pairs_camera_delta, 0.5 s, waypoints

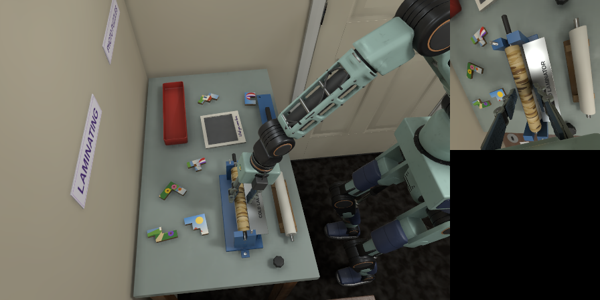R 49 137 925, -24 58 78, 97 7 24, 43. Base. Camera 925, -2 -58 -82

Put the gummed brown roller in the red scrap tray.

position x=+0 y=+2 z=+2 rotation rx=+0.2 ry=-0.4 rz=+0.3 grip=-24 | base forward=+0 left=+0 turn_left=+0.0
